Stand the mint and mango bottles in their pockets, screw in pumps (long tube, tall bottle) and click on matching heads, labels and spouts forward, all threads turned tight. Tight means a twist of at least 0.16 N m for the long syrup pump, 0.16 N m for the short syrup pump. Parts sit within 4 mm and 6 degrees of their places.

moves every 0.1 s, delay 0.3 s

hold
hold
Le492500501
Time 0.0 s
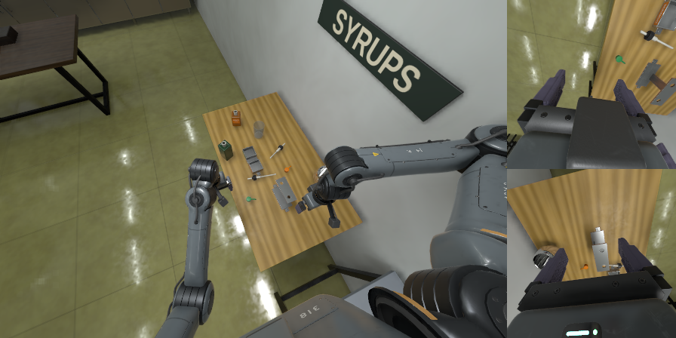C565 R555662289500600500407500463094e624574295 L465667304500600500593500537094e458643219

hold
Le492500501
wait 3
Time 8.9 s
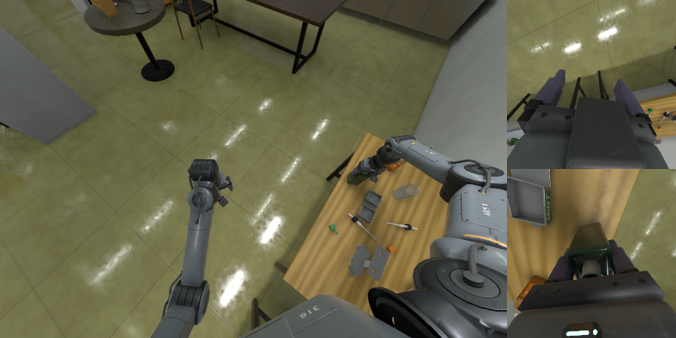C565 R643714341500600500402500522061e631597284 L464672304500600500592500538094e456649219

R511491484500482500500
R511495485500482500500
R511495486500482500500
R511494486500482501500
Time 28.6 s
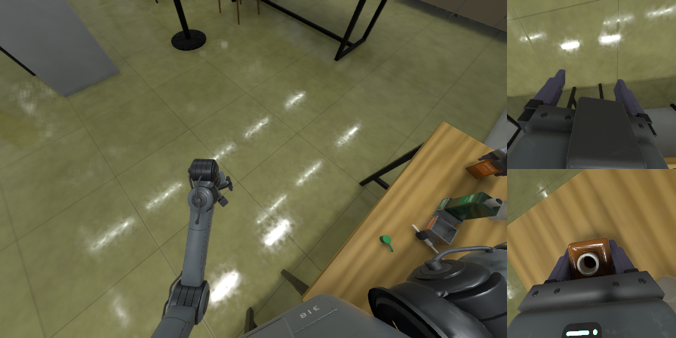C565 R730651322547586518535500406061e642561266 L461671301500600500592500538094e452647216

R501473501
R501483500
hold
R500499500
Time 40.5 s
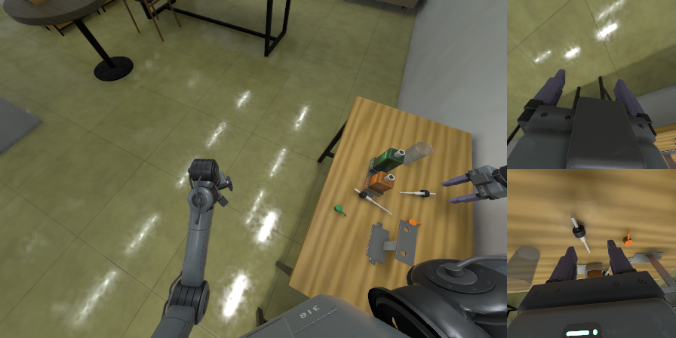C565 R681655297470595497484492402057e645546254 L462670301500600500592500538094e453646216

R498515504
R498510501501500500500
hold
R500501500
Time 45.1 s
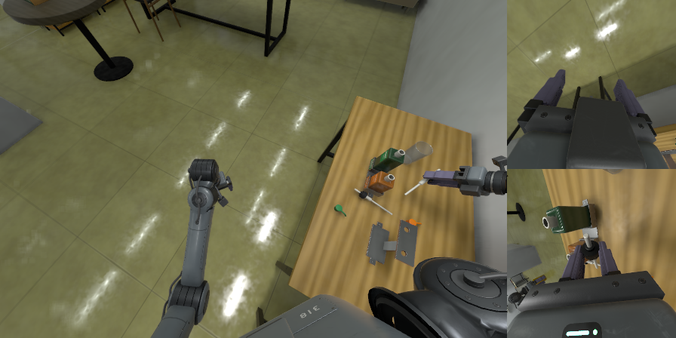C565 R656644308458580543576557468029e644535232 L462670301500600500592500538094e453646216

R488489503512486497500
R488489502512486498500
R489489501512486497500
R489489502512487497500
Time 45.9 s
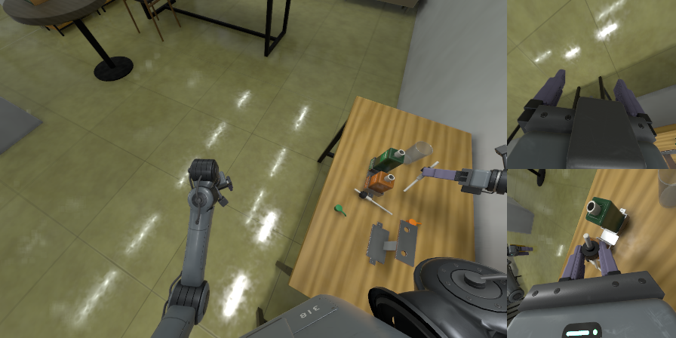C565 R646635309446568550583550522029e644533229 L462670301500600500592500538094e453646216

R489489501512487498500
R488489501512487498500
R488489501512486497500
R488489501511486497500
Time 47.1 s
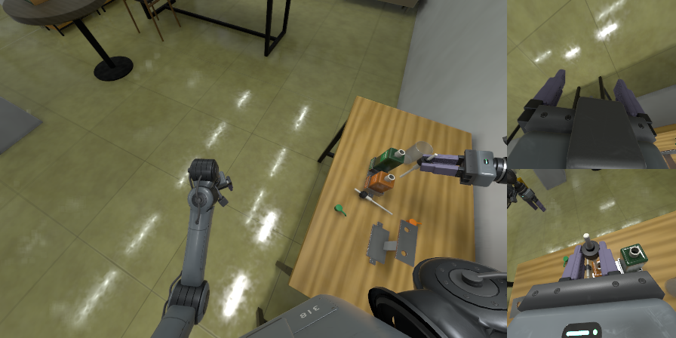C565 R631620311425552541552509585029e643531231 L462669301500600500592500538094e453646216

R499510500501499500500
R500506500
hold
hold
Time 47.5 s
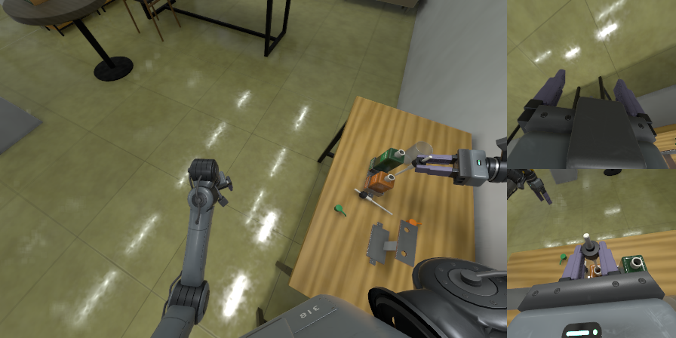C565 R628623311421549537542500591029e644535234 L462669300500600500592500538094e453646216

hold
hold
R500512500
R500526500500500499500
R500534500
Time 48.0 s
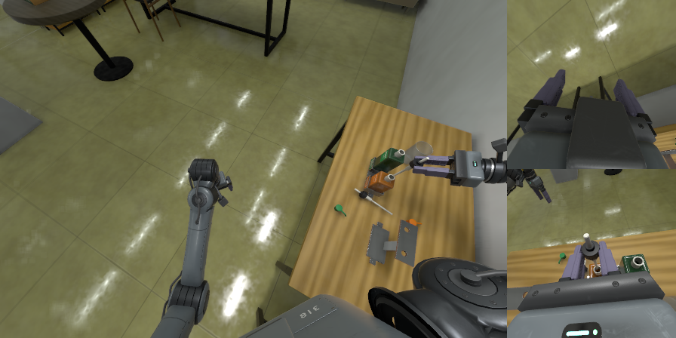C565 R628624311421549537542500591029e644535235 L462669301500600500592500538094e453646216

R500537500
R500535500
R500530500
R501522500
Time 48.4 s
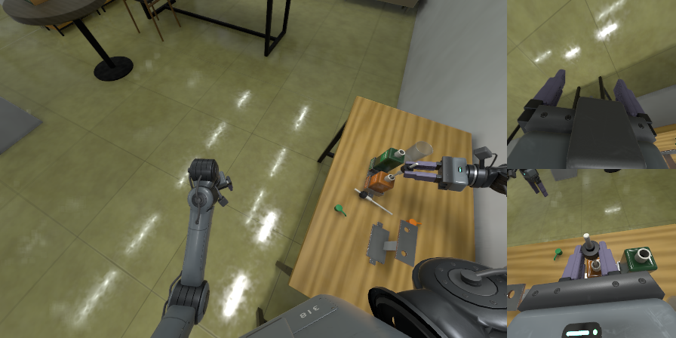C565 R628635311421550537542500591029e646540239 L462669301500600500592500538094e453646216

R500514500
R500506500
hold
hold
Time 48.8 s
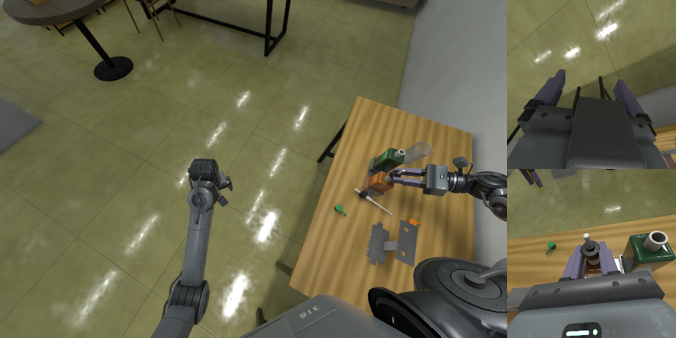C565 R628647311421550537542500591029e648549244 L462669301500600500592500538094e453646216

R500500500
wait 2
R500501500
R501503500499499500500
R501505500
R500506500500500500500
R499506500
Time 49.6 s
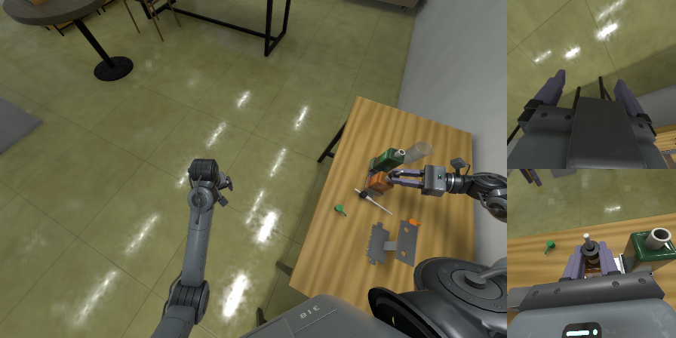C565 R628648311421550536542500591029e648551245 L462669301500600500592500538094e453646216

R500505499
R500503500
R500501500
hold
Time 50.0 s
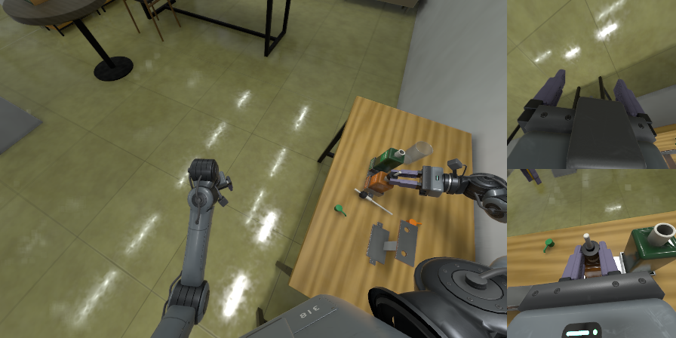C565 R628651311421550536542500591029e648553246 L462669300500600500592500538094e453646216

hold
R500501500500500500513
hold
hold
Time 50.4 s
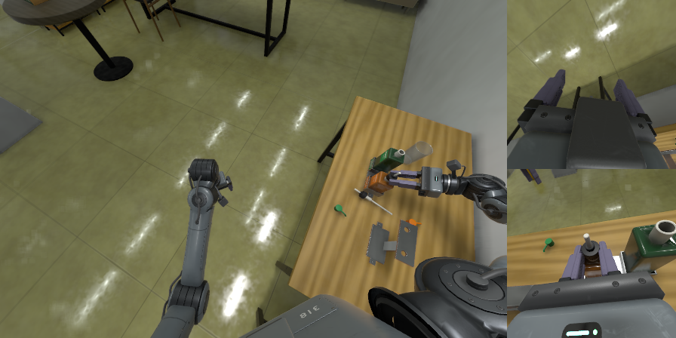C565 R628651310421550536542500591029e648553246 L462669301500600500592500538094e453646216

hold
hold
hold
R500500501498500497500
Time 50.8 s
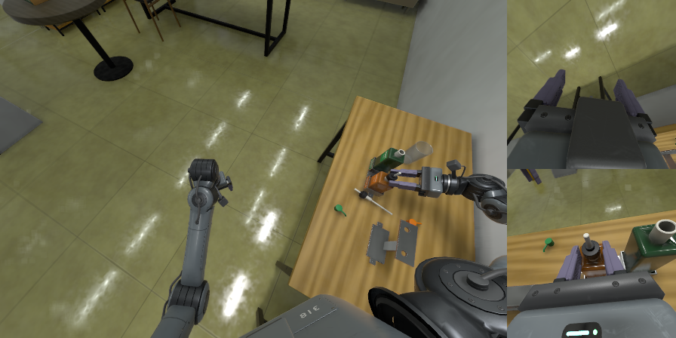C565 R628651310421550536542500591042e648554246 L462669301500600500592500538094e453646216

R500501501496500491500
R500501500494500487500
R499501500493500484500
R499501500492500483500e487466507
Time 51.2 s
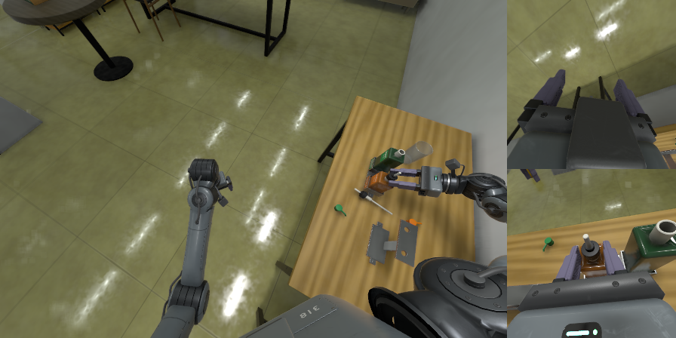C565 R628652311424555535542500591042e647549247 L462669300500600500592500538094e453646216

R500501500492500483500
R501501500492500483500
R501501499492500483500
R501500499492500483500
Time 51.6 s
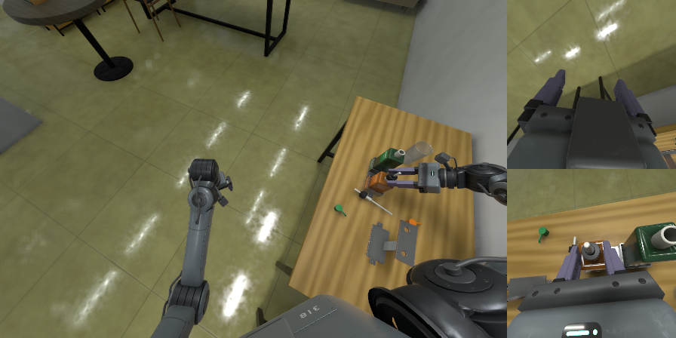C565 R628652311440576527542500591042e642535251 L462669301500600500592500538094e453646216

R501499500492500483500
R501499500492500483500
R501499500492500483500
R501499499492500483500
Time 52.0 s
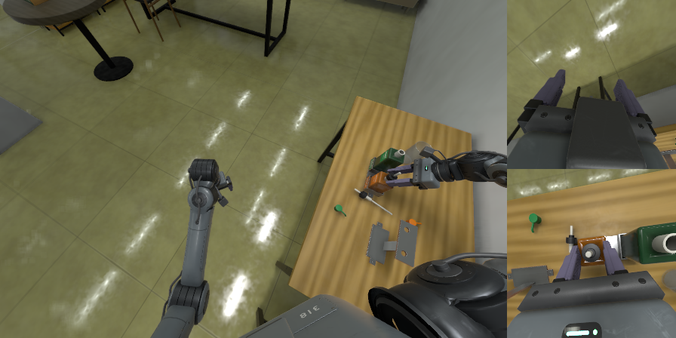C565 R629652310462591517542500591042e635525256 L462670301500600500592500538094e453646216

R501498499492500483500
R501498500493499485481
R501499500494500488500
R501499500496500491500
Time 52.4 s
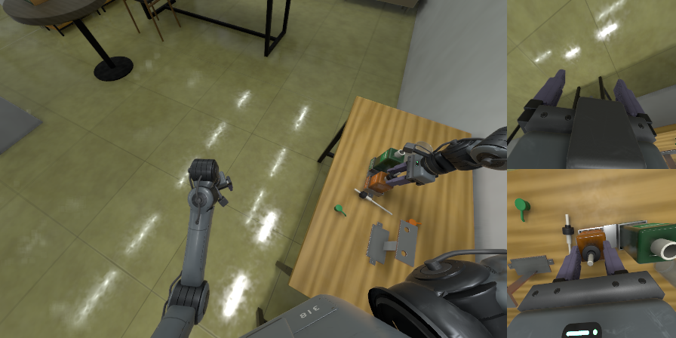C565 R629652310484598507542500591042e629520261 L462670301500600500592500538094e453646216

hold
hold
hold
hold
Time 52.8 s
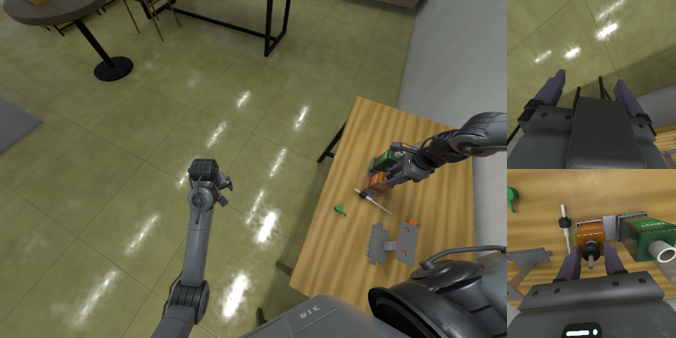C565 R629652310500600499541500591042e623518268 L462670301500600500592500538094e453646216

hold
hold
hold
R500500500500523500493
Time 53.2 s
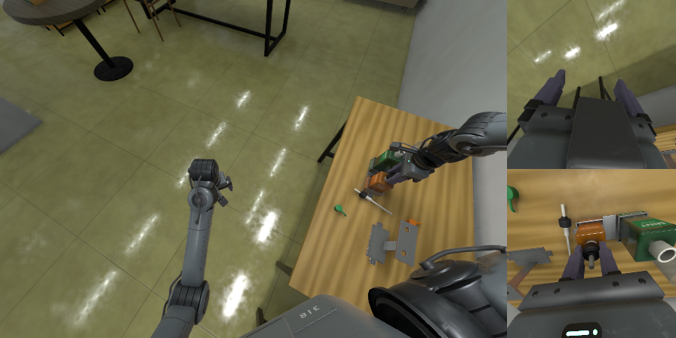C565 R629652310500600500542500591029e623518269 L462670301500600500592500538094e453646216

R500500500500546500504
R500500500500553500500
R500500500500553500500
R500500500500554500500
R500500500500554500500
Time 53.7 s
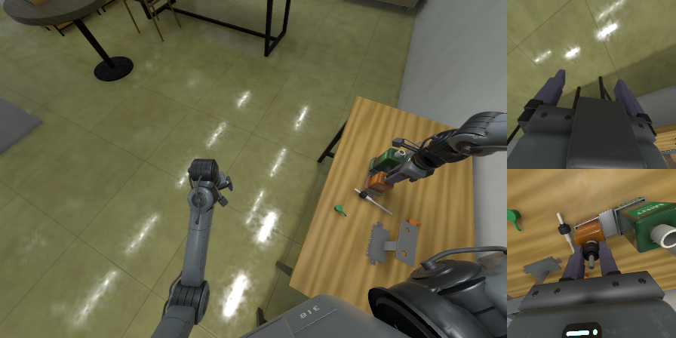C565 R629652310500600499570500572029e626519266 L462670301500600500592500538094e453646216

R500500500500554500500
R500500500500554500500
R500500500500554500500
R500500500500554500500
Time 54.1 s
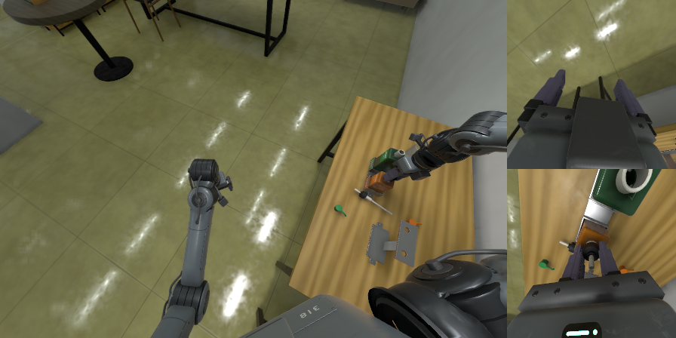C565 R629652310500600500600500499029e631523261 L462669301500600500592500538094e453646216

R501500500500553500500
R500500500500553500500
R500500500500554500500
R500500500500554500500e505507496
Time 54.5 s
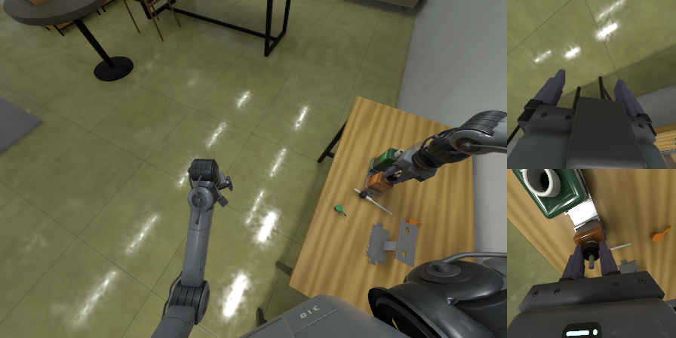C565 R629652310500600500567500426029e636528257 L462670301500600500592500538094e453646216

R501500500500554500500
R501500500500554500500
R500500500500554500500
R500500500500554500500
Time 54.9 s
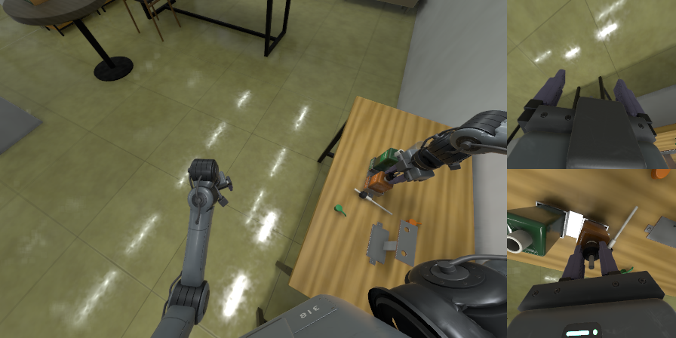C565 R629652310500600500482500402029e640533254 L462669301500600500592500538094e453646216

R501500500500554500500
R501500500500554500500
R501500500500554500500
R501500500500550500510
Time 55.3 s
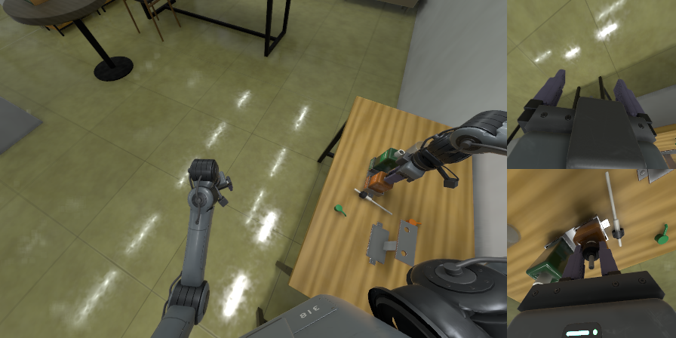C565 R629652310500600501416500446029e642537252 L462670301500600500592500538094e453646216

R501500500500531500500
R501500500500511500500
hold
hold
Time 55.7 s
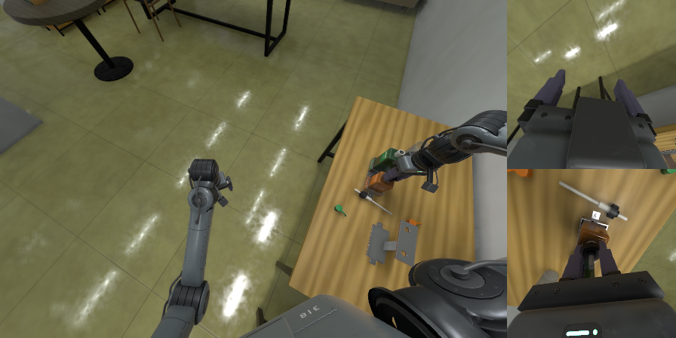C565 R629652310500600501401500512029e644539251 L462670301500600500592500538094e453646216

hold
R499500500500496500500
R499500500500478500500
R500500500500458500500
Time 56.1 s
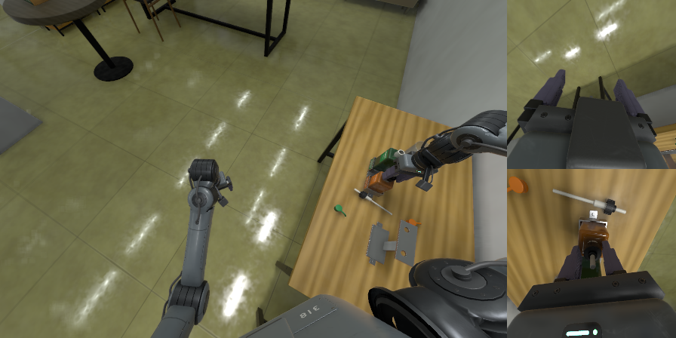C565 R630652310500600500402500522039e644540250 L462670301500600500592500538094e453646216

R500500500500449500500
R500500501500448500500
R500500500500447500500
R500500500500447500500
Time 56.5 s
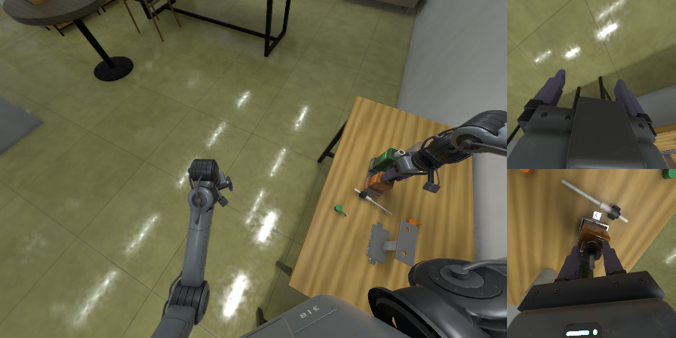C565 R629652310500600500401500489039e643538251 L462670301500600500592500538094e453646216

R500500500500447500500
R500500500500447500500
R500500500500447500500
R499500500500448500500
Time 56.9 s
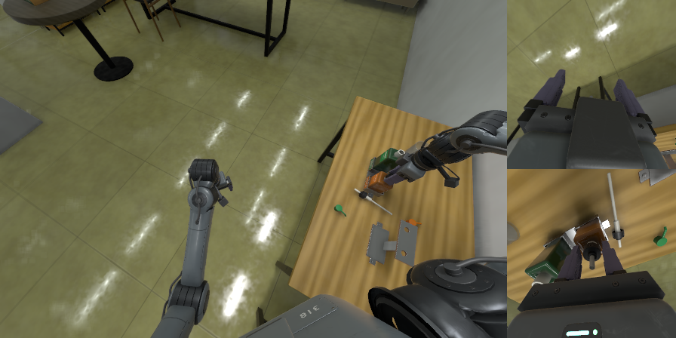C565 R629652310500600500447500415039e641534254 L462670301500600500592500538094e453646216

R499500500500448500500
R500500500501448500500e491488507
R501500500501447500500
R500500500500447500500
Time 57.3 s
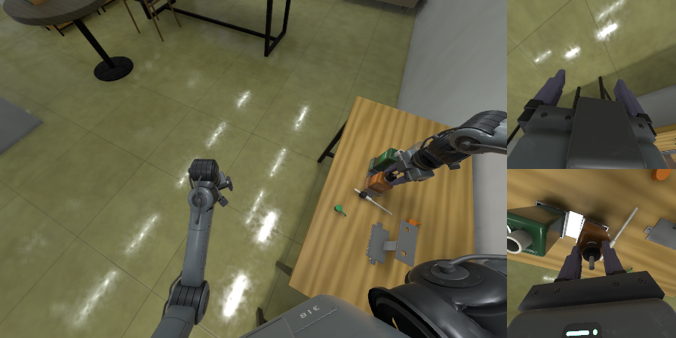C565 R629652310500600500523500403039e638531256 L462670301500600500592500538094e453646216

R500499500500447500500
R500499500500448500500
R500500500500448500500
R500501500500447500500
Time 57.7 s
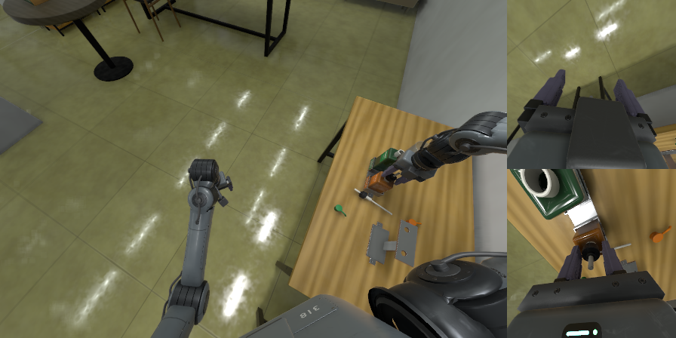C565 R629652310500600500581500441039e635527259 L462670301500600500592500538094e453646216

R500500500500447500500
R500500500500447500500
R500500500500448500500e486490511
R500500500500448500500
